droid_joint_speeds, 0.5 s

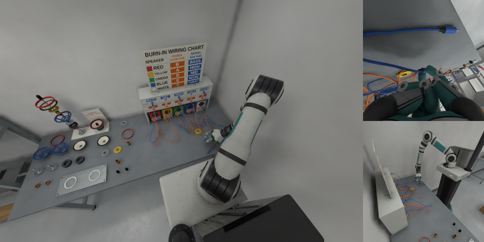R joints 52 52 116 -128 -46 10, 387 -188 48, 26 58 -77, 26 73 64, 27, tips 0 41 56, -13 9 68, 12 4 140, -9 6 141, 11 0 73. Torso joints 780. Base. Camera 13 159 919, 57 -20 -80, -33 -94 0

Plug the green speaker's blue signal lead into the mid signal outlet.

[-0.13, -0.68, 0.73, 1.54, 0.17, -0.65, 0.92, 0.000, 0.000, 0.000, 0.000, 0.000, 0.000, 0.000, 0.000, 0.000, 0.000, 0.000, 0.000, 0.000, 0.000, 0.000, 0.000, 0.000, 0.000, 0.000]
